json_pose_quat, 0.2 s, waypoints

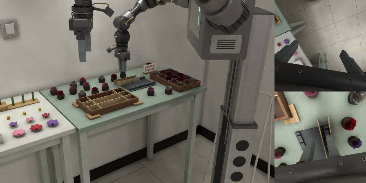R 459 -490 112, 0 0 -100, 56 -83 0, 31. L 555 304 453, 0 0 -100, 0 100 0, 110. Base. Camera 400 1273 738, -2 -91 -40, -100 2 1
{"right": {"position": [0.459, -0.490, 0.112], "rotation": [0.002, -0.956, -0.295, 0.000], "gripper": 0.031}, "left": {"position": [0.555, 0.304, 0.453], "rotation": [0.000, 0.000, -1.000, 0.000], "gripper": 0.110}, "base": [0.000, 0.000, 0.000]}

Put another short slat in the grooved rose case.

{"right": {"position": [0.444, -0.500, 0.101], "rotation": [0.002, -0.956, -0.294, 0.000], "gripper": 0.014}}
